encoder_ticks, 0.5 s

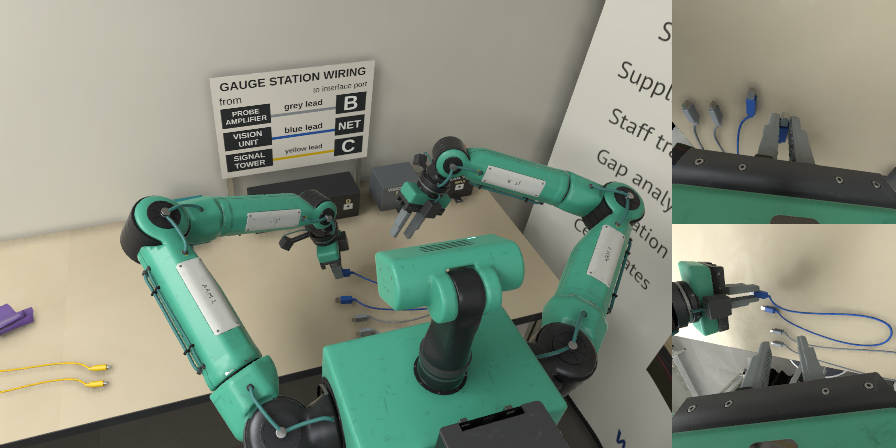R joints 103 50 -81 115 -64 80 -118, 491 -131 1056, -2 42 -91, 10 -90 -42, 32. L joints 116 22 -117 104 -60 56 -36, 531 4 921, -6 -27 -96, 97 -24 1, 12. Torso joints 532. Base. Camera -353 315 1927, 70 -24 -67, -29 -96 3
3222,2614,1122,3355,1322,2962,704,32,3367,2302,712,3230,1364,2682,1635,12,532,0,0,2048

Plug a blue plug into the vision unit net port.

3001,2559,1220,3136,1445,2783,352,32,3315,2364,798,3186,1345,2683,1290,0,533,0,0,2048
